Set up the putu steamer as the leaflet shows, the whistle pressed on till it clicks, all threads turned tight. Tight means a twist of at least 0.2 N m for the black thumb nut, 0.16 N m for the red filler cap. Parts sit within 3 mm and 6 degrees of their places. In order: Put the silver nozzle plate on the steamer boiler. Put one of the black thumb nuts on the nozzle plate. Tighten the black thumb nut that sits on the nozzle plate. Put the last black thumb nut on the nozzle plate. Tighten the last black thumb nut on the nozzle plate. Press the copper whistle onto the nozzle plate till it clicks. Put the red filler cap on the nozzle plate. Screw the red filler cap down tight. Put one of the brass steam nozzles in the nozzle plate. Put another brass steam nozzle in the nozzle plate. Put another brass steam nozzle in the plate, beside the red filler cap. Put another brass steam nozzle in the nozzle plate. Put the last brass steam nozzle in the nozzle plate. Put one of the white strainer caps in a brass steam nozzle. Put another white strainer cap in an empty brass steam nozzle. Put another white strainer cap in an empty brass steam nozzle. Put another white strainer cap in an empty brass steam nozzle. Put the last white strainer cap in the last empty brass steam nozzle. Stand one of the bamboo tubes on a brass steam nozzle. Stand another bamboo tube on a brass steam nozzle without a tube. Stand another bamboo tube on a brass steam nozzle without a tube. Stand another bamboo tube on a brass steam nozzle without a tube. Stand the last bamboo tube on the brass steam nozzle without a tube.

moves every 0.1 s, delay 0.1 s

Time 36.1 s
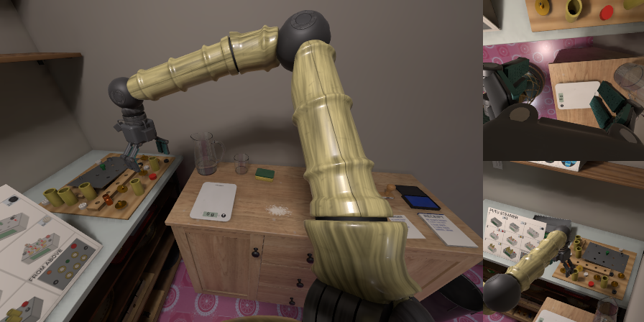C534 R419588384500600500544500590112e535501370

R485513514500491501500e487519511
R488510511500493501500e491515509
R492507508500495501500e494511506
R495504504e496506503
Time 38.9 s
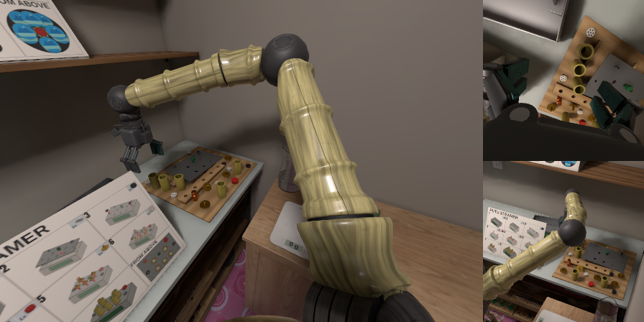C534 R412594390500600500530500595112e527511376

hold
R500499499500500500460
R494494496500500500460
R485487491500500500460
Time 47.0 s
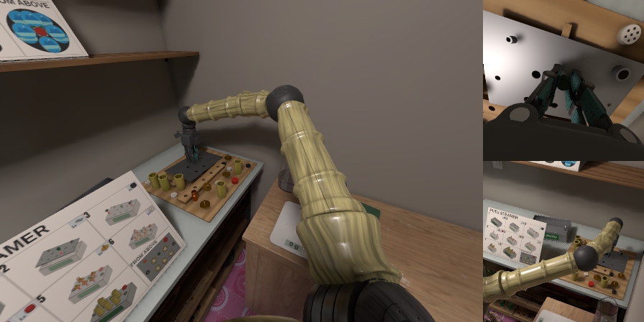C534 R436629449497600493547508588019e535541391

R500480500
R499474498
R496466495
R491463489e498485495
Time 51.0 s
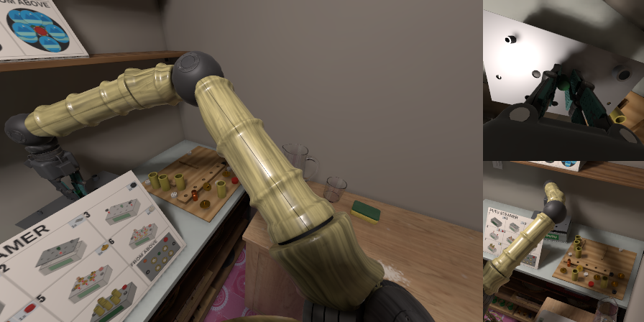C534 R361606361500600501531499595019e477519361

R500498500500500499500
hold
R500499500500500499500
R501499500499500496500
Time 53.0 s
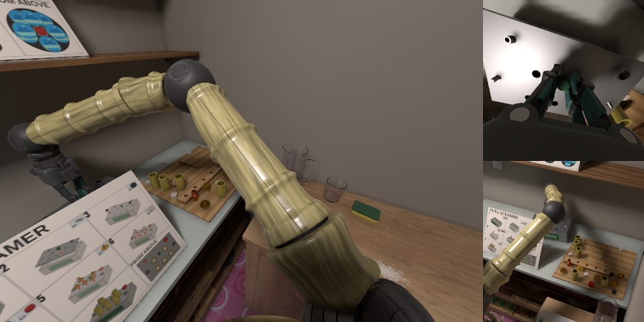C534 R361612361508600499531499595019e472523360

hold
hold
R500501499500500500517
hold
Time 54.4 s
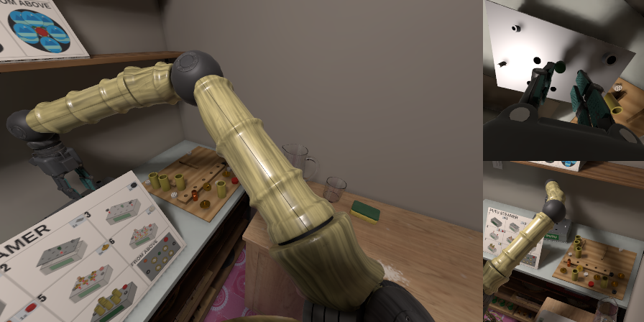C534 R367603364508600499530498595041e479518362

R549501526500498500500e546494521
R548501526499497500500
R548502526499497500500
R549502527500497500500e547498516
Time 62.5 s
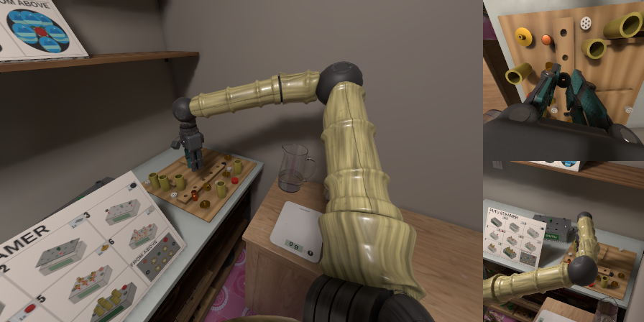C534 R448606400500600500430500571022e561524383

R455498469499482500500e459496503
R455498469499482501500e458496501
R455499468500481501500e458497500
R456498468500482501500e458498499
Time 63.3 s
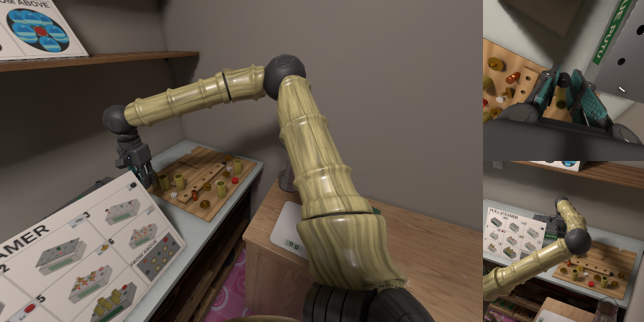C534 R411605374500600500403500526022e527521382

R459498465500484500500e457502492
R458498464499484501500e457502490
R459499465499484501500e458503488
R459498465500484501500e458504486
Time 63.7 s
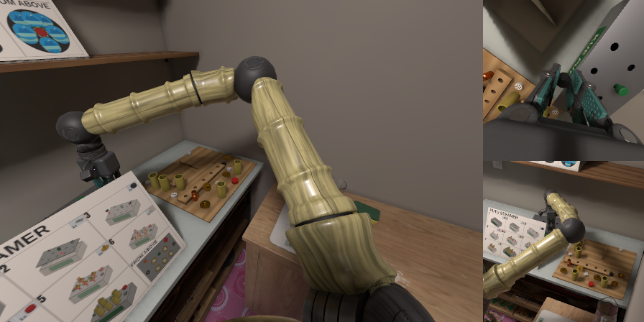C534 R390604356500600500400500497022e503522377

R459498464500485501500e457505485
R459499464500486500500e457506483
R460499465500487501500e458506482
R464501468500488501500e463507482
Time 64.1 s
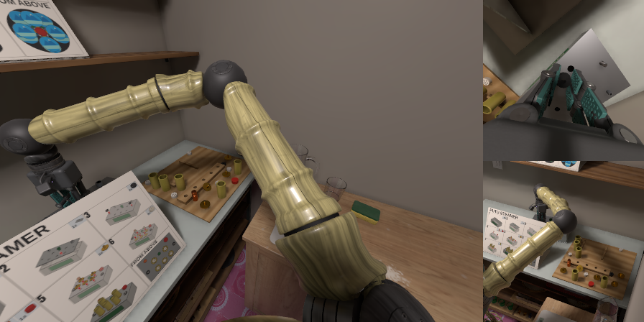C534 R374603343501600500403501477022e488524371

R469503473500490501500e468507484
R479508482500494501500e478508490
R489512491
R497509497500499501500
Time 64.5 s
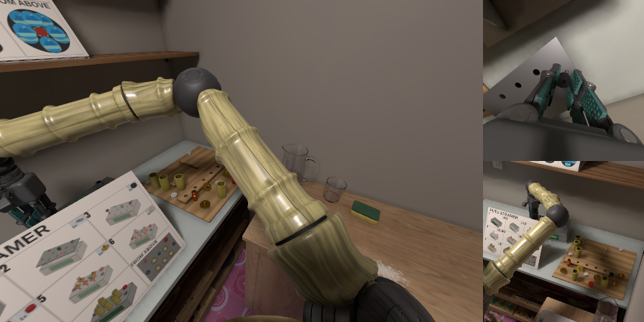C534 R361605331501600500407501463022e474527364

hold
hold
hold
hold
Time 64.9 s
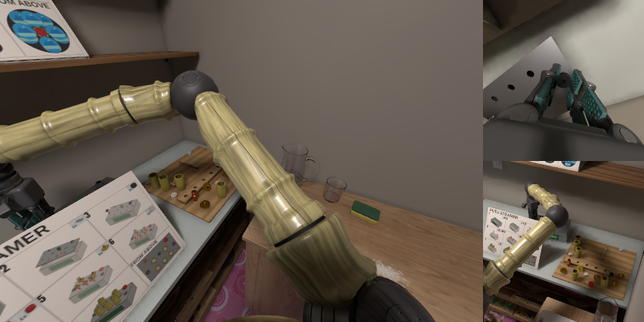C534 R360607330500600500407500462022e473528364

R500500500
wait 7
R501500500
R501501501
R500503501500500499500
R500504500
R500505499
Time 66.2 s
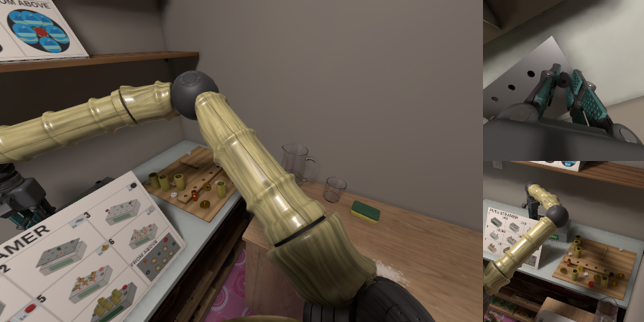C534 R360608331501600500407500462022e473529364

R500505500
R500505500
R500505500
R500505499
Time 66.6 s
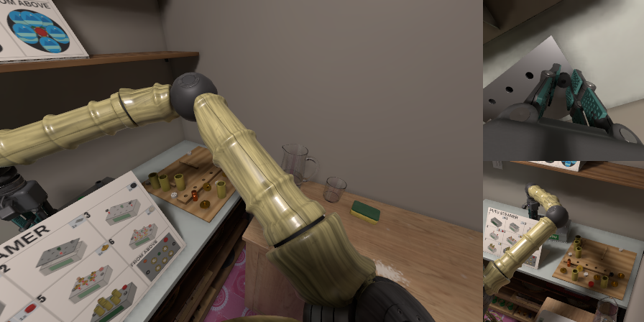C534 R360610331501600500407501462022e472530364

R500504499
R500503500
hold
R500500500
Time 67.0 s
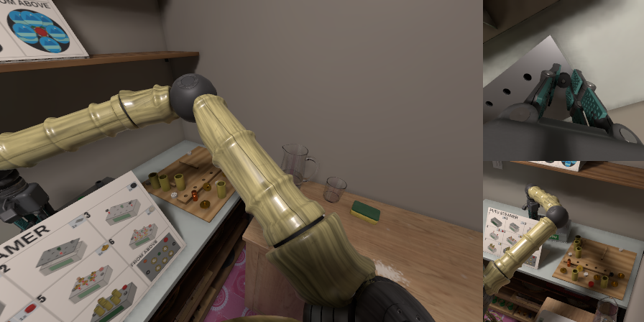C534 R360612331501600500407501462022e472530364

hold
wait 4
R500500500500522500505
R500500500500544500500e500484491
R500500500501551500500
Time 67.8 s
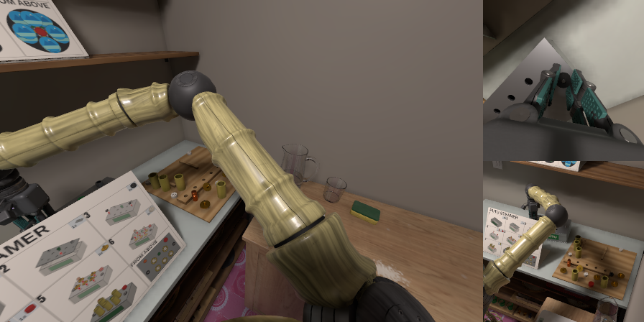C534 R360612331500600500400500494022e472527362

R500500500501551500500e498481487
R500500500501551499500
R500500500501550499500e497480484
R500500500501551499500
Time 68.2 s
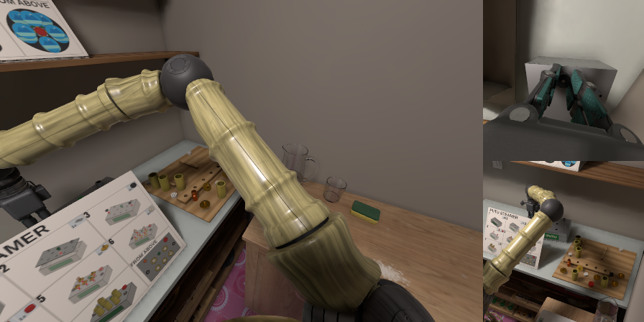C534 R360612330500600500425500566022e471518356

R500499501500551499500e496480482
R500499501501551499500
R500499501501551499500e494480479
R500499501501551499500
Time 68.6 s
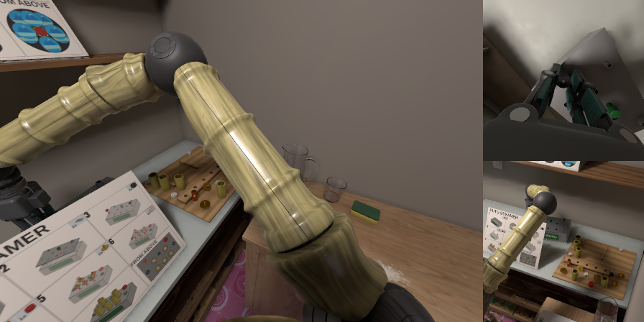C534 R360612330500600500484500599022e470511350

R500499501501551499500
R500499501501551499500e493481473
R499499501501551499500
R500499501501551499500
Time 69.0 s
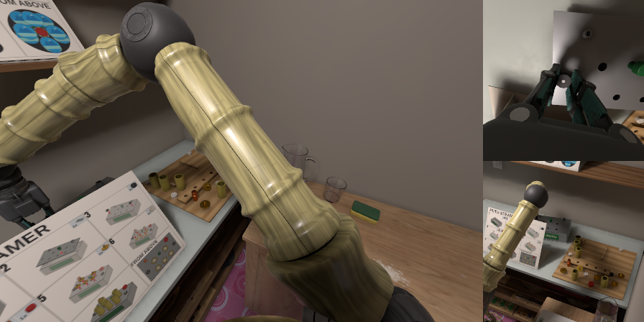C534 R360612330500600499565501576022e467501337

R500499501501552499500e491482468
R500499501501551499500
R500499502501551499500e489486465
R499499502502551499500
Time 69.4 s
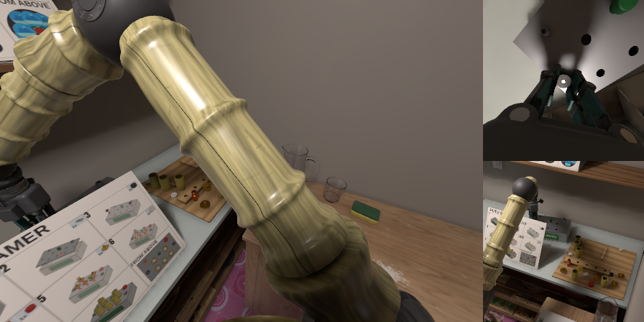C534 R360612330500600499599501517022e464495327

R499499502502548499500e489490465
R499499502501530499500
hold
R500499502501501500500
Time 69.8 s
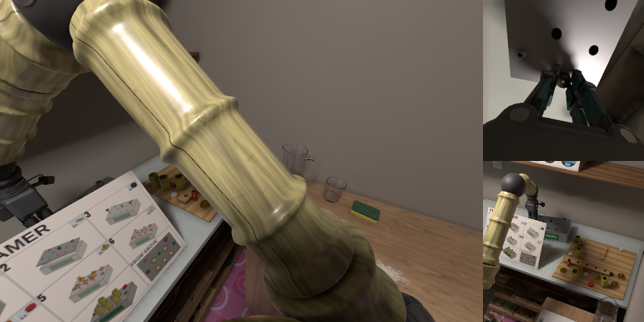C534 R360612330500600499592500462022e460491315

hold
hold
R500500500500500500500
hold
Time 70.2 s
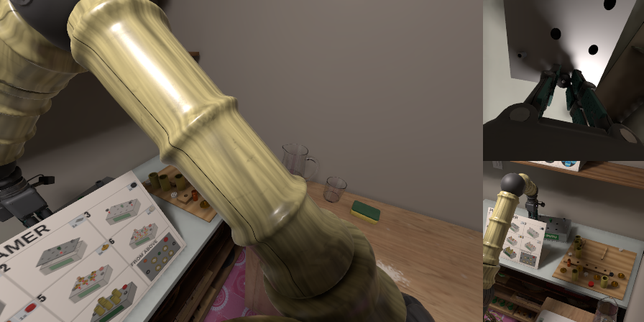C534 R360612330500600499592500461022e460491314

hold
hold
R500500500500500500500
hold
hold
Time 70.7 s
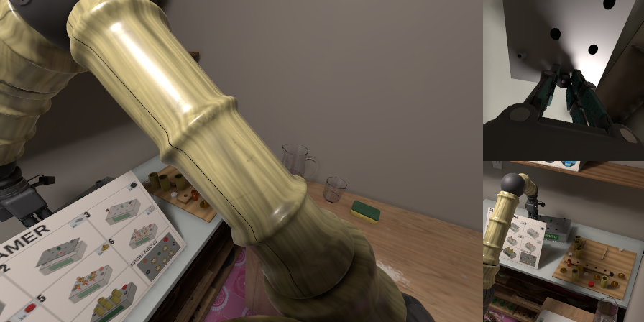C534 R360612330500600499592500460022e460491314

hold
R500500500500499500513
hold
R500499501501498500500
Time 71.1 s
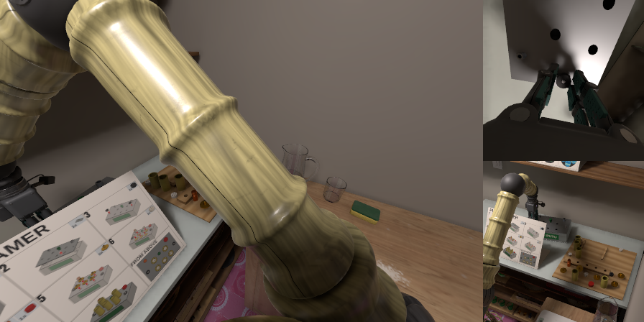C534 R360612330500600499592500460035e460491314

hold
R500499500
R500500500500495500500
R500501500500488500500
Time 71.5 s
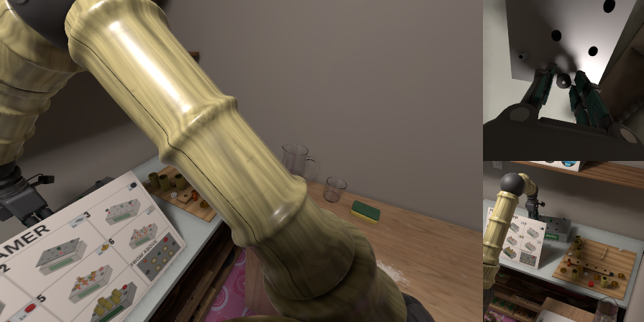C534 R360612331500600500593500464035e460491314

R500501500500474500500
R500500499500458500500e509510530
R500500500499449500500
R501500500499446500500
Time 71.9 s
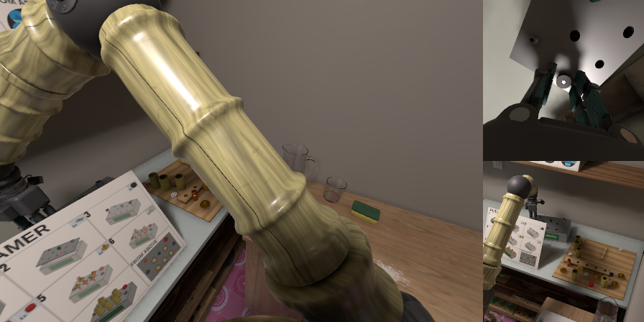C534 R360612331500600500598500521035e464495325

R500500499500446500500e509516534
R500500499500446500500
R500500500499447501500
R500500500499447501500e508521530
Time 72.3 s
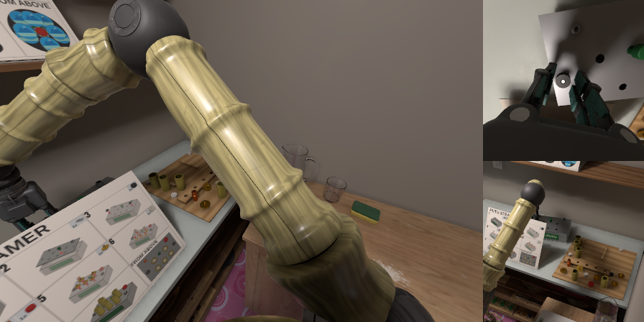C534 R360612330500600500551500586035e467502339

R500500500500447500500
R500501499500446500500e505522525
R500500499500446501500
R500500500499447501500e505522522
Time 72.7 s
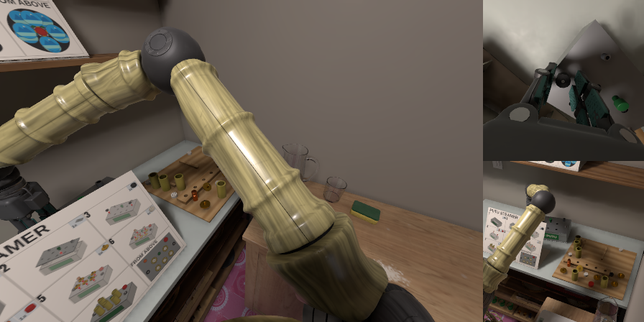C534 R360612331500600500472500596035e470511350

R500500499500446500500e504524521
R500501500500447500500
R500500499500447500500e502521516
R500500499500446501500
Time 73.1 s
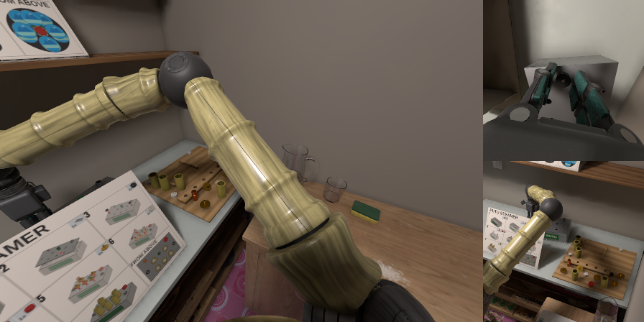C534 R360612331501600500416500554035e471519357

R500500500499446501500e502520514
R500500500499446500500e501521513
R500500500500447500500
R500500499500448501500e501518510
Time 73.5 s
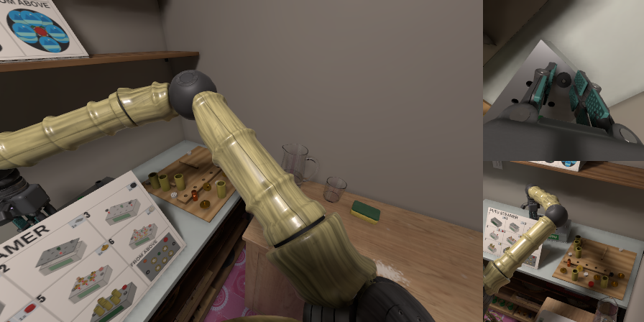C534 R360612331500600500406500465035e472530364

R500500499500449501500
R500501500500449500500e500519509
R500500499500449500500
R500501499499449500500e500517507
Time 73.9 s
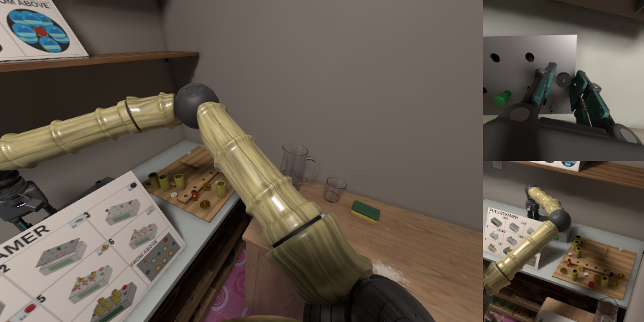C534 R360612331500600500450500413035e472536367

R500500500499454500500
R500501501500467501500
R500501500500481501500e501506503
hold
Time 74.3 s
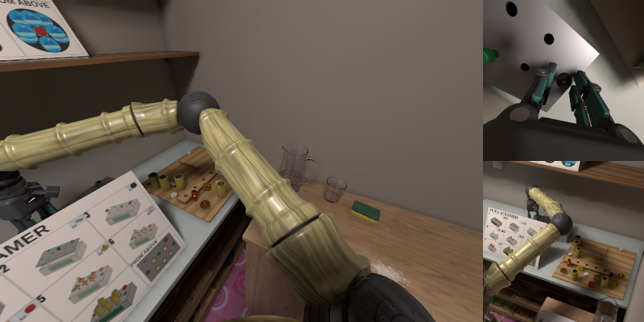C534 R360612331500600500509500400035e473542370

hold
R500499500500500500483
hold
R500500500
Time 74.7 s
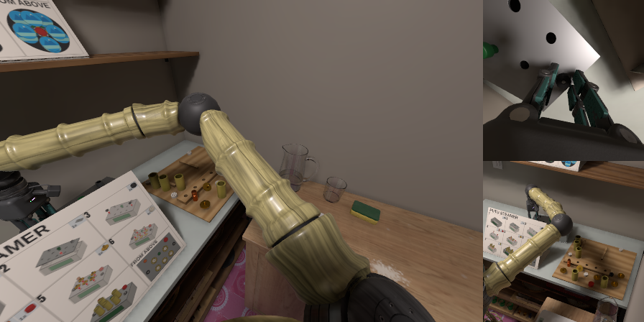C534 R360612331500600500511500401024e473542370

hold
R500500500500502500500
R500500500500518499493e499496498
R500500500501539499504
R500500500501550499500e500486494
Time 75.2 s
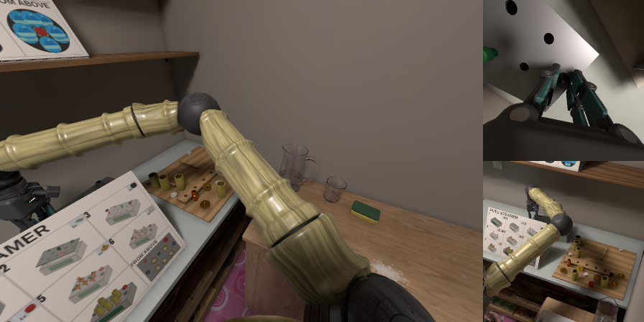C534 R360612331500600499491499400024e473540369

R500500500501552499500
R500500500501552499500e499484492
R500500500501552499500
R500500500501552499500e499482490
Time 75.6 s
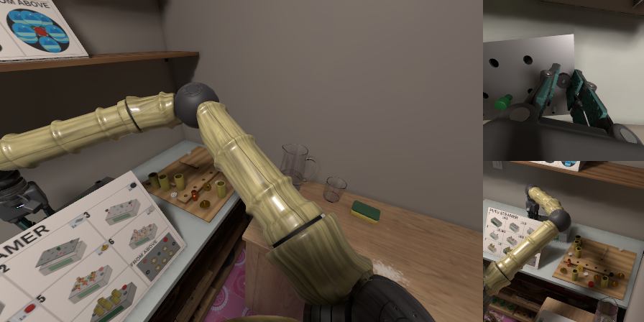C534 R360612331500600500429500429024e473535367

R500500500501553499500
R500500500500553499500e498482489
R500500500500552499500
R500500501500552498500e496481486
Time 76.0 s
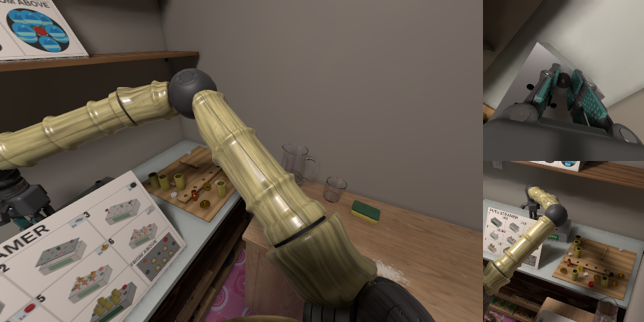C534 R360612331499600500400499502024e472527363

R500500500501553498500e496482485
R500500500501552499500
R500500501500552499500e496479483
R500500501501553499500e495479481
